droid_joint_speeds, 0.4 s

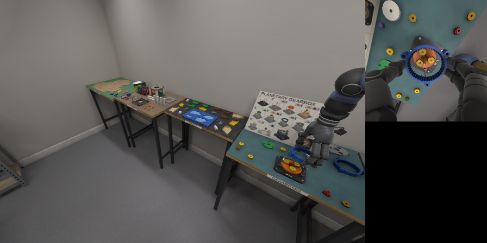R joints 1 128 -26 120 -51 22 -37, 465 -683 130, -1 0 -100, -91 42 1, 93, tips 0 -59 177, 15 56 178, -15 56 178. Torso joints 579. Base. Camera 140 -25 614, 82 -15 -56, -18 -98 -1

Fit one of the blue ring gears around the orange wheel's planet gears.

[-0.07, -0.05, 0.04, 0.02, 0.02, -0.08, 0.09, 0.49, 0.000, 0.000, 0.000, 0.000, 0.000, 0.000, 0.000, 0.000, 0.000, -0.002, 0.000, 0.000, 0.000]
